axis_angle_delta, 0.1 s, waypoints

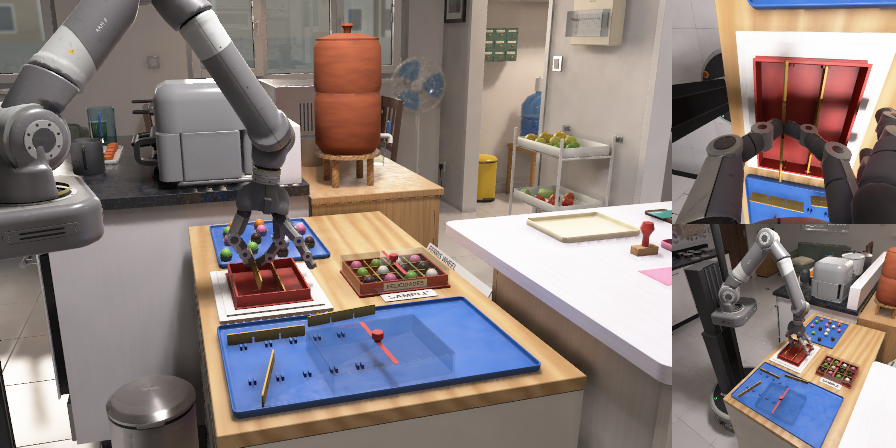R 474 -10 74, -15 7 -99, 95 -25 -17, 0, tips 0 -13 174, 30 118 162, 0 9 176, -30 118 162. Base. Camera -8 -1214 535, 47 83 -29, 87 -50 -1

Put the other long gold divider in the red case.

position: 0.2 0.0 -0.5; thumb: 0.0 0.8 -0.4; index: 0.0 0.0 0.0; middle: 0.0 -1.0 -0.4; ring: 0.0 0.0 0.0
base: 0.1 0.0 0.0
